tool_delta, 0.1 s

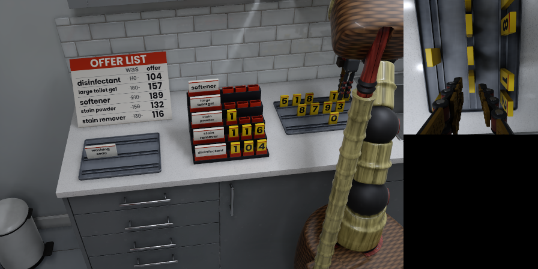R 574 1020 1526, -1 100 0, -11 0 99, 26. Base. Camera 1142, -2 63 78, 100 3 0

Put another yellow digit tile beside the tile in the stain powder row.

R494503517499499500500 B500500500
